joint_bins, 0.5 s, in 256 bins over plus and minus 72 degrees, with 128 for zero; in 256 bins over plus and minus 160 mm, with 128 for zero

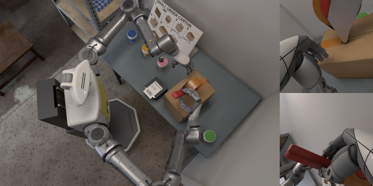R joints 90 77 -106 119 61 51 94, 551 -106 395, -42 91 -1, 79 37 49, 17, tips 15 31 134, 25 62 135, 7 66 135, -11 70 131. L joints 79 60 -62 124 70 -67 50, 612 81 258, 1 -3 -100, -80 60 -3, 78, tips 11 -4 134, 25 -98 135, 6 -98 135, -11 -98 131. Torso joints 648. Base. Camera 336 -388 1374, 0 32 -95, 97 -21 -7

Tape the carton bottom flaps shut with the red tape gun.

122 139 126 141 123 134 115 4 128 128 128 128 128 128 128 128 128 128 128 128 127 128 128 128 127 128 128 191 128 128 128 128 128 128 128 128 128 128 128 128 130 128 128 128
